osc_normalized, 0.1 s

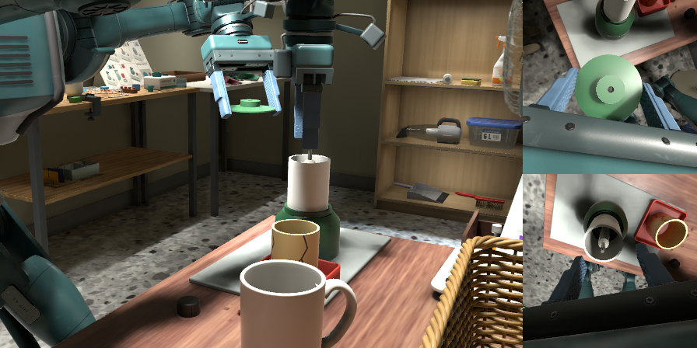R 524 4 181, 0 1 -100, 27 -96 -1, 67. L 417 140 195, 32 -38 -87, -76 -65 0, 80. Camera 618 -770 318, -19 95 -24, 98 20 2

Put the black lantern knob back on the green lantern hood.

[-0.061, -0.102, 0.016, 0.000, -0.006, -0.001, -0.12, 0.064, -0.068, -0.001, 0.000, 0.000, 0.000, -0.38]
